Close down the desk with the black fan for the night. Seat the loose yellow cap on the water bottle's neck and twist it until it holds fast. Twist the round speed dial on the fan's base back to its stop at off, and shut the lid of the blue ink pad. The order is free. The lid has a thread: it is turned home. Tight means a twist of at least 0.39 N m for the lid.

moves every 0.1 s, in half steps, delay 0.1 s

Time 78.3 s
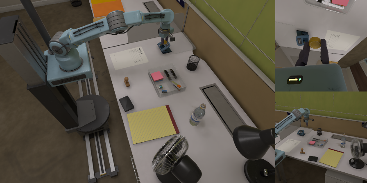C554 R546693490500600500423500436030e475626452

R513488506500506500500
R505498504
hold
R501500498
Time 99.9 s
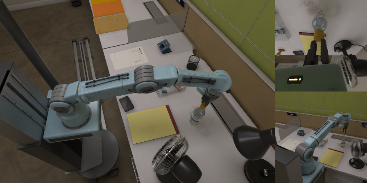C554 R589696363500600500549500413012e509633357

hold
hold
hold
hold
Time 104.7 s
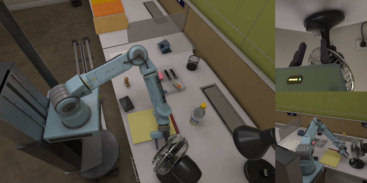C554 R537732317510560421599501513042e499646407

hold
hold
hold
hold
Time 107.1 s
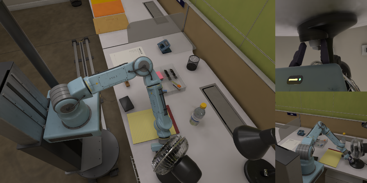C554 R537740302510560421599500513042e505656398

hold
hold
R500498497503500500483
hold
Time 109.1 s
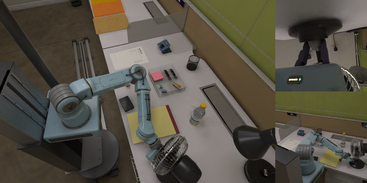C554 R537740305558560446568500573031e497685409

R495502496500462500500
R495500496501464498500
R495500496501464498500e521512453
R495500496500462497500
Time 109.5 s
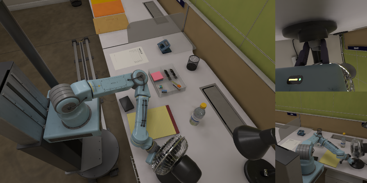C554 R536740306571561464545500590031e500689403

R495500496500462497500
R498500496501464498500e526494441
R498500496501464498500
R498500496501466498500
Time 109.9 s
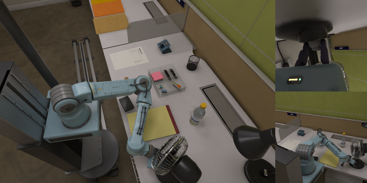C554 R535740306578561486517501599031e504690392

R498498496501472498500
R501498496501482498500e512492463
hold
hold
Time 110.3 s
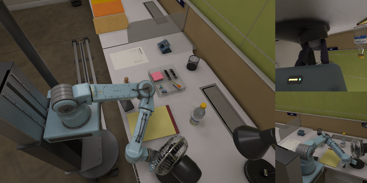C554 R534740307579561503496501600031e508687382

hold
hold
hold
hold
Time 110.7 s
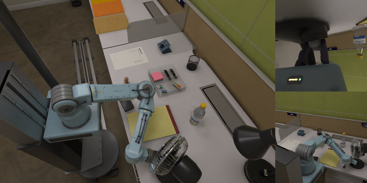C554 R534740307579561503496501600031e508687381

hold
hold
hold
hold
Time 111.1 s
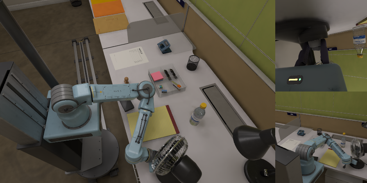C554 R534740307579561503496501600031e508687381

hold
hold
hold
hold
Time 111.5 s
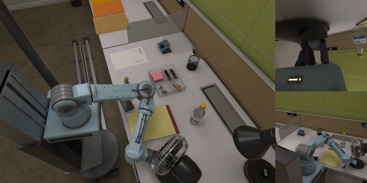C554 R534740307579561503496501600031e508687381

hold
hold
hold
hold
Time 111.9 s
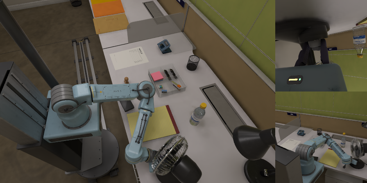C554 R534740307579561503496501600031e508687381

hold
hold
hold
hold
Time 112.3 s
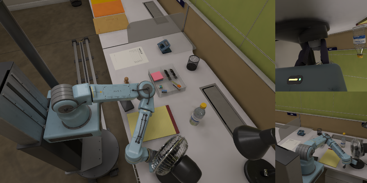C554 R534740307579561503496501600031e508687381

hold
hold
R504500495501500498510
R504500495501500498509
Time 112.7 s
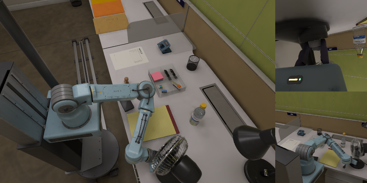C554 R534740307579561503496501600031e508687381

hold
R503498497
hold
R493498499
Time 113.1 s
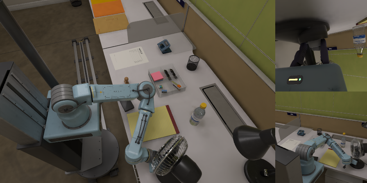C554 R534740306580560504495500600040e509687381

R480496502
R461492507e503490497
R449490515
R443486531
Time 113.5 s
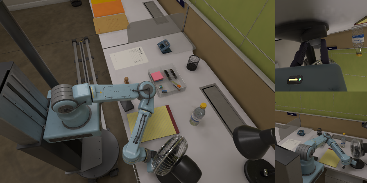C554 R530740307580560503496500600040e509686380

R442478545
R444464555e501454524
R450454555e500448526
R462458543e500450518
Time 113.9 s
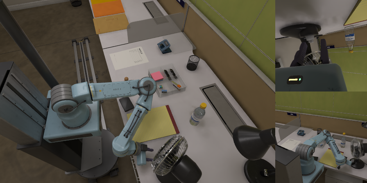C554 R517735315580560503496500600040e510677383

R476470529e498466509
R487484515
R495494506
hold
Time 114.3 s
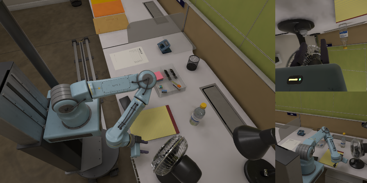C554 R511728322580560503496501600040e510670386

hold
hold
hold
hold
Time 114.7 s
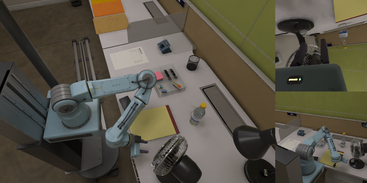C554 R511728322580560503496500600040e510669386

hold
hold
hold
hold
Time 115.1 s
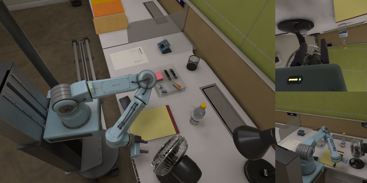C554 R511728322580560503496500600040e510669386

done
